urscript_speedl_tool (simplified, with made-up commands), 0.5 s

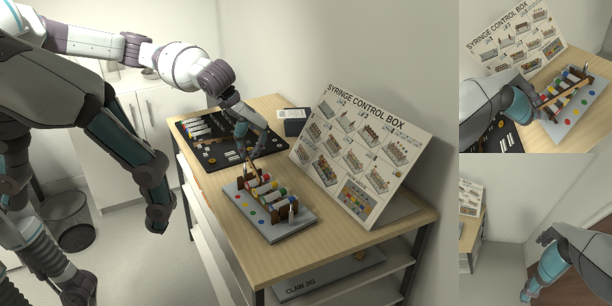R -145 195 241, 0 100 0, 99 0 -14, 119, tips 21 -14 152, 30 130 154, 6 130 155. L 17 588 900, -17 98 -10, -97 -19 -17, 2, tips 22 -45 153, 34 -67 154, 9 -67 154. Base. Camera 729, -4 54 84, 100 7 0

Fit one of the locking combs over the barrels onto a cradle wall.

right: speedl(in_tool([0.000, 0.000, 0.000, 0.00, 0.00, 0.00]), a=5)
right: rq_move(0)
right: set_thumb([0.000, 0.000, 0.000])
right: set_index([0.000, 0.000, 0.000])
right: set_middle([0.000, 0.000, 0.000])
left: speedl(in_tool([0.102, 0.003, 0.034, -0.08, 0.01, -0.57]), a=5)
left: rq_move(255)
left: set_thumb([0.000, 0.000, 0.000])
left: set_index([0.000, 0.000, 0.000])
left: set_middle([0.000, 0.000, 0.000])
set_base([0.000, 0.000, 0.000])
